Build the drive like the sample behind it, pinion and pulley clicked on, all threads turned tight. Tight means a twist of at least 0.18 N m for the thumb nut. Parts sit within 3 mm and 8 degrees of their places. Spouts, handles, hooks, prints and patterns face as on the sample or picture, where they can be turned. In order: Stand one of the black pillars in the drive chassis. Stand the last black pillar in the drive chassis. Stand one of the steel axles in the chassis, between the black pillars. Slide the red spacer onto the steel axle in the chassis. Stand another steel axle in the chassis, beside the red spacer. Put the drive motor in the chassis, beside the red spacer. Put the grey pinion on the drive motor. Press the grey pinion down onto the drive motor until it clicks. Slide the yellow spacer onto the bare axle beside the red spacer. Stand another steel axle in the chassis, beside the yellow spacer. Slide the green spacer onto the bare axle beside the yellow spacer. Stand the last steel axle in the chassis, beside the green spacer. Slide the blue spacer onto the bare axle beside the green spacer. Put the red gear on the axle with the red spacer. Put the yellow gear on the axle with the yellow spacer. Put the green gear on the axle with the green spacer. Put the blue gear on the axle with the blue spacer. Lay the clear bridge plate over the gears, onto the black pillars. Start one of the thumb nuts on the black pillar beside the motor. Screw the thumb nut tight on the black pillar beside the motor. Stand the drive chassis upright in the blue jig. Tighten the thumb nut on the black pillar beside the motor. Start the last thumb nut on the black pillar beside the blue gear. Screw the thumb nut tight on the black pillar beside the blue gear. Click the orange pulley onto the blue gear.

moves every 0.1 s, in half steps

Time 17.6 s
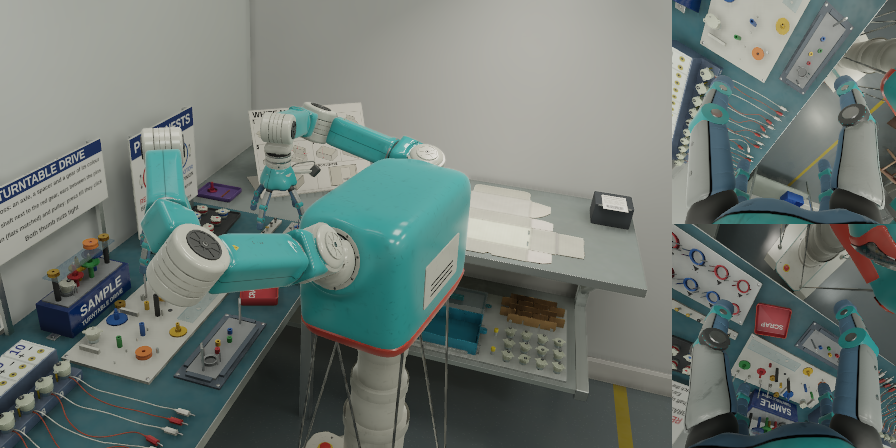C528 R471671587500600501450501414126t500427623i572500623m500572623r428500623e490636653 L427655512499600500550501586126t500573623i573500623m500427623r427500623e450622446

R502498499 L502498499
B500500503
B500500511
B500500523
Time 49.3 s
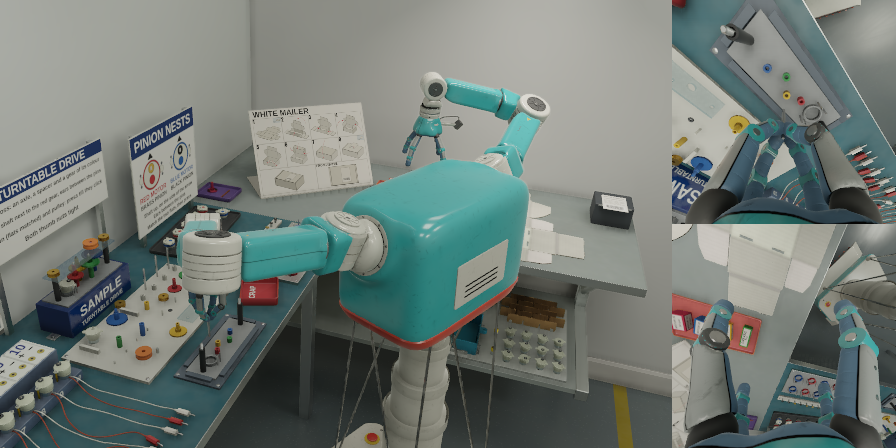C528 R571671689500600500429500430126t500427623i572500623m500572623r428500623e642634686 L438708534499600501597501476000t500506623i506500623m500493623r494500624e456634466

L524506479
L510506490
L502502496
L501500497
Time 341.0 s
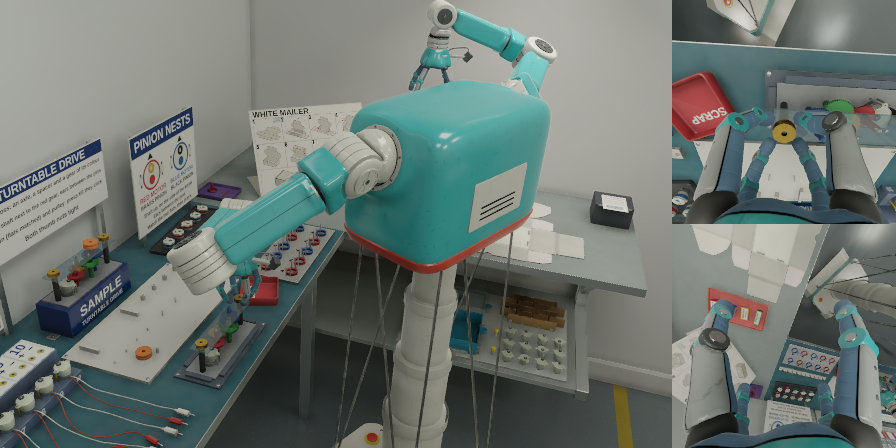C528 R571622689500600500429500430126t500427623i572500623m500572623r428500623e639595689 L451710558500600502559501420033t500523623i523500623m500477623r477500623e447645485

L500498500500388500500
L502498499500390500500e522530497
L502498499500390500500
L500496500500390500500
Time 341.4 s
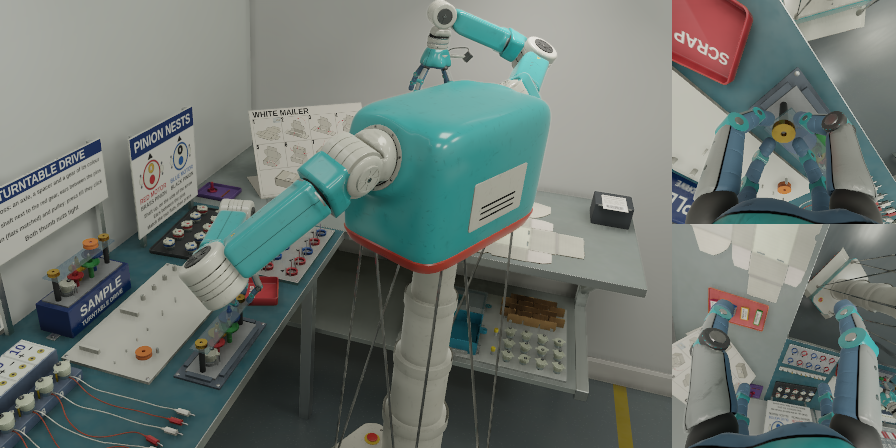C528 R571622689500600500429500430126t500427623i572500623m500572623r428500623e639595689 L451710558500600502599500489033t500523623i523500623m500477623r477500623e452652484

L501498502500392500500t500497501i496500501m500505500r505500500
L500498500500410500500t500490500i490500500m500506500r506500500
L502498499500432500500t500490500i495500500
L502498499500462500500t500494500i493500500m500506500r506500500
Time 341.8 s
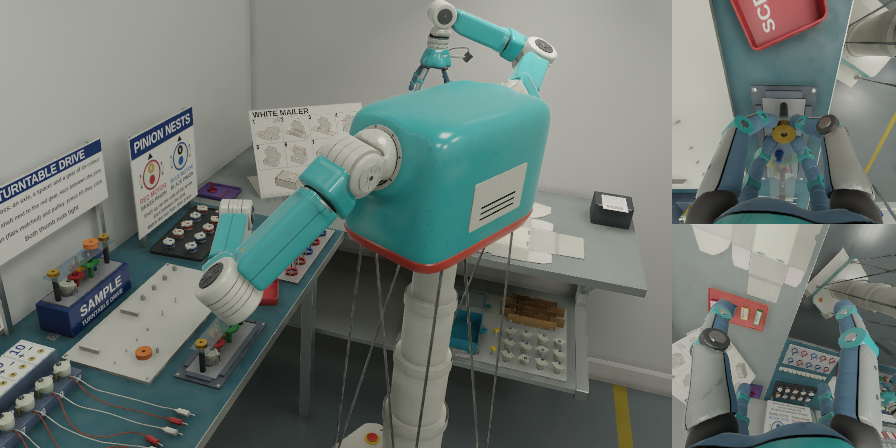C528 R571622689500600500429500430126t500427623i572500623m500572623r428500623e639595689 L451710558501600502585498552023t500517624i518500624m500481624r481500624e459659485

L502500499500490500500t500494497i490500496m500511496r510500496
L499500498499524503500t500482488i472500482m500529481r528500482
L500502500499554503500t500472479i461500466m500540466r539500467
L500500500500582500500t500472479i461500466m500540466r538500467
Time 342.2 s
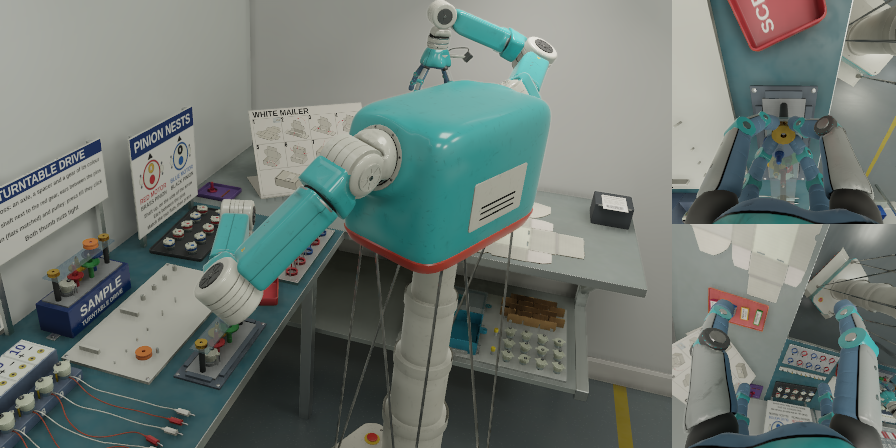C528 R571622689500600500429500430126t500427623i572500623m500572623r428500623e639595689 L451711558500600502591500541019t500515622i515500623m500482623r483500623e457658485

L499498498500602500500t500471478i460500463m500542462r540500463
L499498498500610500500t500471477i460500462m500542460r541500462
L501498497500612500500
L499498498500614500500
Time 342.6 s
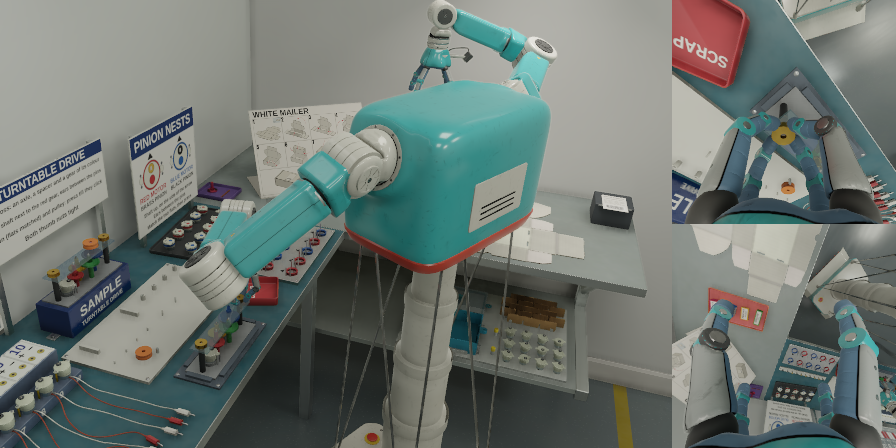C528 R571622689500600500429500430126t500427623i572500623m500572623r428500623e639595689 L451711558500600502594501465018t500514622i515500622m500482623r483500623e451650485

L499498498500614500500
L499498498500614500500
L500500500500614500500
L498500501500614500500
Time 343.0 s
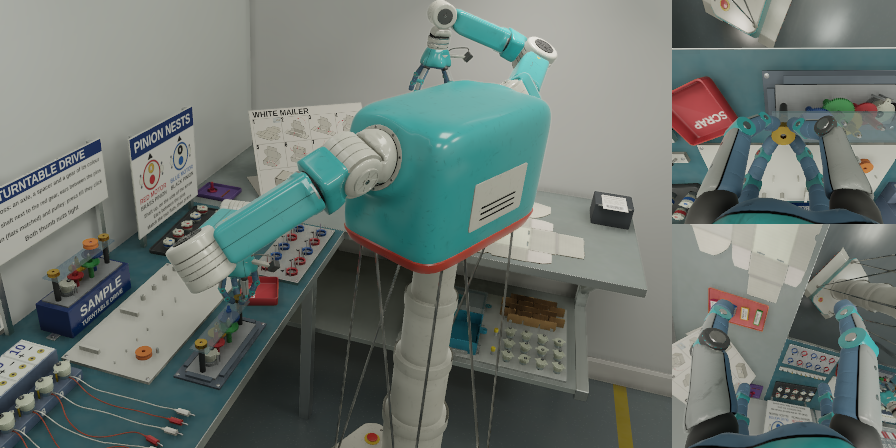C528 R572622689500600500429500430126t500427623i572500623m500572623r428500623e639595689 L451711558500600502536502407018t500514622i515500622m500482623r483500623e446642486

L498498501500614500500
L498498501500614500500
L500500500500614500500
L501498502500614500500
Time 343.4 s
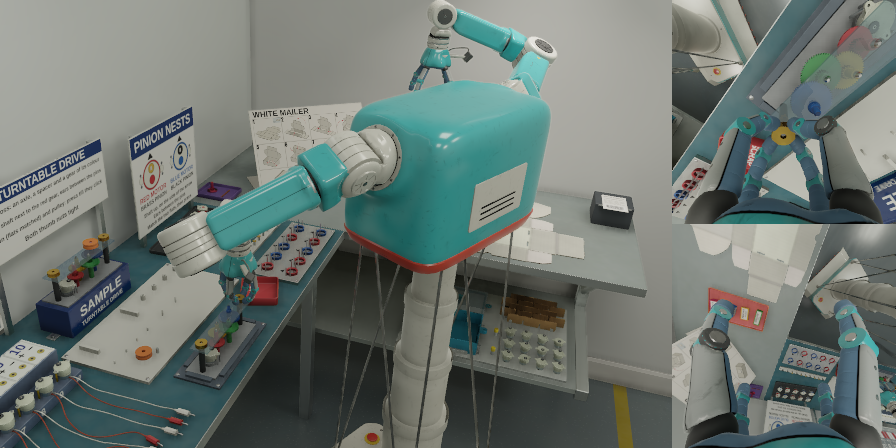C528 R571622689500600500429500430126t500427623i572500623m500572623r428500623e639595689 L451711558500600502456502410018t500514622i515500622m500482623r483500623e442636487

L501498502498612501500
L501500502498604501500
L500500500500596500500
L502498499499584498500
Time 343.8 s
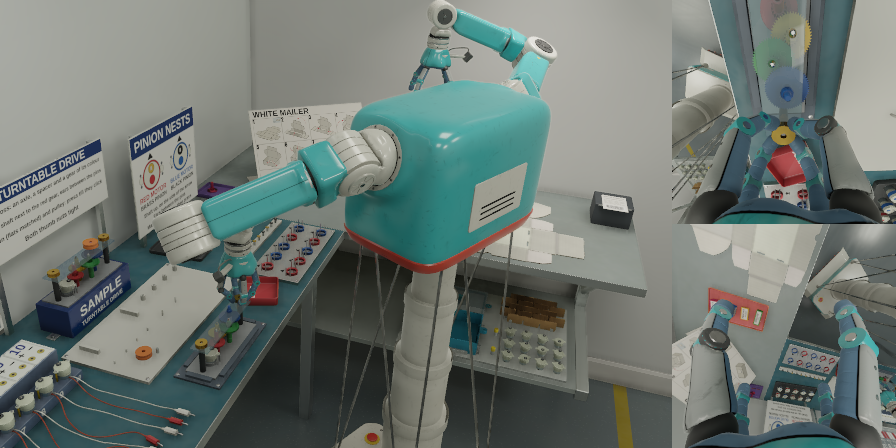C528 R571622689500600500429500430126t500427623i572500623m500572623r428500623e639595689 L451711558500600502406501465018t500514622i515500622m500483623r484500623e440632489

L500498500500574500500
L500500500500562500500i460499463r541499462
L503498501500550500500
L504498499500532500500t500473479i461499464r541499462
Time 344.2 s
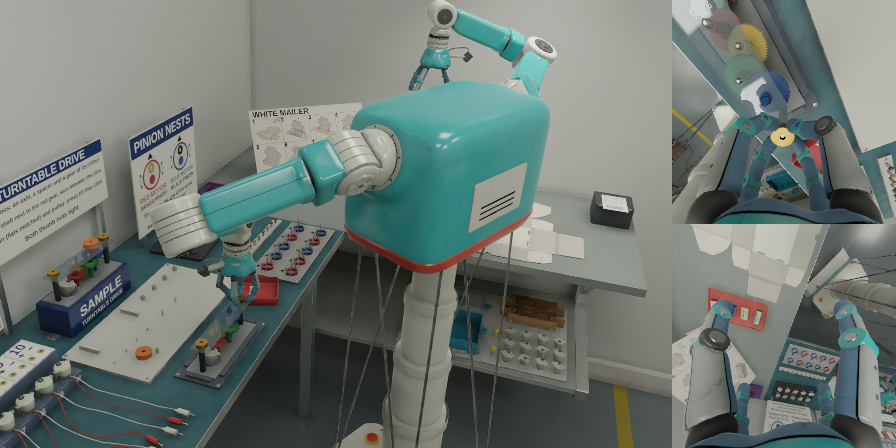C528 R571622689500600500429500430126t500427623i572500623m500572623r428500623e639595689 L451711558500600502400500509018t500512621i515500622m500480623r484500622e438629491

Lt500475481i460499463r540499462
L503500498i460498463m500545459r540498463
Lt500476482i460498463r539498464
Lt500481487i467498474m500538472r533498475
Lt500493497i487499494m500515494r513499494
Lt500501500i501500500m500500501r499500500
Lt500502500i502500500m500499500r498500500
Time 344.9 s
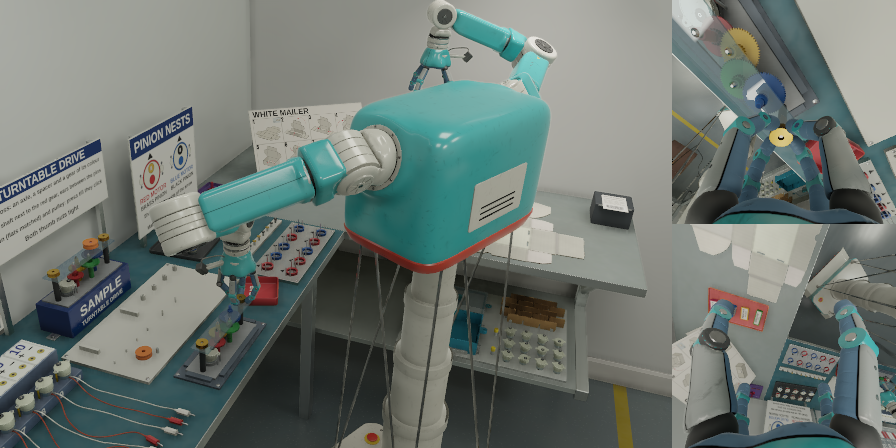C528 R571622689500600500429500430126t500427623i572500623m500572623r428500623e639595689 L451711558500600502401500514021t500512621i516500623m500478624r483500623e438629491

Lt500503500i502500500m500498500r497500500
Lt500503499i503500499m500496499r497500499
hold
Lt500501499i502500500m500495500
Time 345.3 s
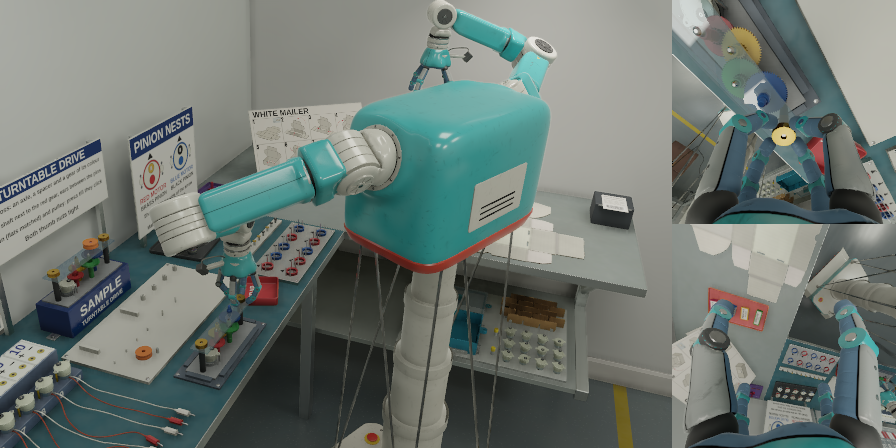C528 R571622689500600500429500430126t500427623i572500623m500572623r428500623e639595689 L451711558500600502401500515027t500517621i519500622m500476623r479500622e438629491

hold
Lm500498500
Lm500501500
Lm500502500
hold
L500496500
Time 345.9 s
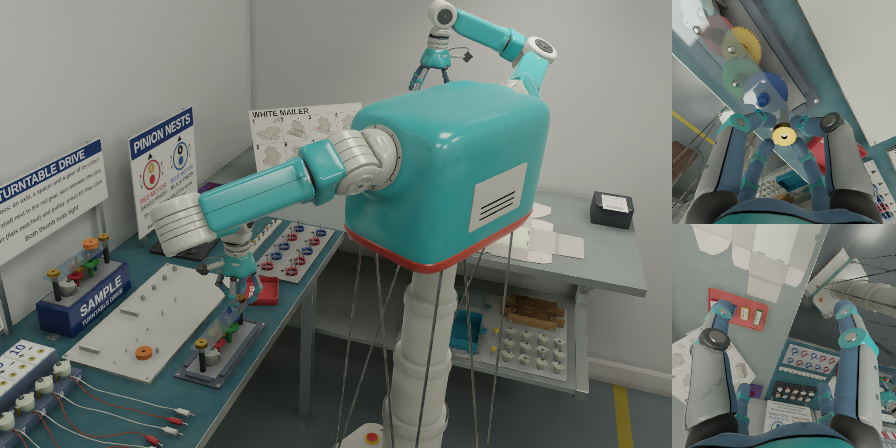C528 R571622689500600500429500430126t500427623i572500623m500572623r428500623e639595689 L451711558500600502401500515029t500518621i520500623m500475623r479500622e438629491

L500484500
L498472497500498500500t500505501i506500500m500496500r495500501
L485460489500488500500t500510502i509500500m500494500r492500501
L465456478500474500500t500511502i509500500r492500501
